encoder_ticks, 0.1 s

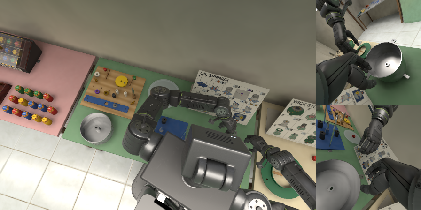R joints 92 83 -123 129 68 -29 2, 377 -247 1058, 0 1 -100, 65 76 1, 28, tips 12 19 104, 18 60 106, 3 60 105, -10 60 102, -23 62 92. L joints 51 14 -72 97 68 -67 -26, 393 -107 1043, -1 2 -100, 13 99 2, 28, tips 13 -19 104, 18 -60 105, 4 -59 105, -10 -60 102, -23 -62 92. Torso joints 916. Base. Camera -22 98 2055, 32 16 -93, 51 -86 3
3095,2994,648,3516,2826,1720,2068,28,12,19,104,18,60,106,3,60,105,-10,60,102,-23,62,92,2626,2205,1231,3147,2826,1284,1753,28,13,-19,104,18,-60,105,4,-59,105,-10,-60,102,-23,-62,92,916,0,0,2048

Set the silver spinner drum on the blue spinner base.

3023,3064,612,3469,3011,1787,1704,28,12,19,105,18,59,105,3,60,105,-10,60,102,-23,62,92,2613,2142,1201,3022,2891,1300,1550,28,13,-19,104,18,-59,105,4,-59,105,-10,-60,102,-23,-62,92,916,0,0,2048
